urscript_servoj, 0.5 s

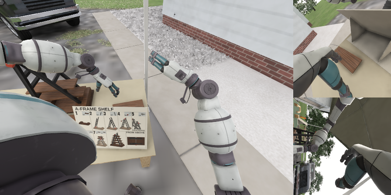R joints 47 8 -37 109 111 -39 -116, 588 256 1189, 48 88 -3, -65 38 66, 64, tips 21 16 153, 34 100 154, 9 100 154. L joints 39 96 -51 102 121 -48 -77, 451 593 880, -6 16 -98, -39 90 17, 119, tips 21 14 152, 30 -130 154, 6 -130 154. Torso joints 508. Base. Head 34 50. Camera 160 42 1474, 53 35 -77, 55 -83 0
servoj([0.8287, 0.1454, -0.6461, 1.8947, 1.9345, -0.6842, -2.0159]) # right
rq_move(118) # right
set_thumb([0.021, 0.016, 0.153]) # right
set_index([0.034, 0.100, 0.154]) # right
set_middle([0.009, 0.100, 0.154]) # right
servoj([0.6858, 1.6781, -0.8911, 1.7793, 2.1061, -0.8378, -1.3493]) # left
rq_move(0) # left
set_thumb([0.021, 0.014, 0.152]) # left
set_index([0.030, -0.130, 0.154]) # left
set_middle([0.006, -0.130, 0.154]) # left
set_torso([0.508])
set_base([0.000, 0.000, 0.0000])
set_head([0.5853, 0.8741])

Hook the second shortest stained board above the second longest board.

servoj([0.8285, 0.1450, -0.6457, 1.8941, 1.9353, -0.6849, -2.0169]) # right
rq_move(117) # right
set_thumb([0.021, 0.015, 0.153]) # right
set_middle([0.009, 0.099, 0.154]) # right
servoj([0.7094, 1.5688, -0.8512, 1.7401, 2.0910, -1.0430, -1.6353]) # left
set_thumb([0.021, 0.014, 0.151]) # left
set_index([0.030, -0.130, 0.153]) # left
set_middle([0.006, -0.131, 0.154]) # left
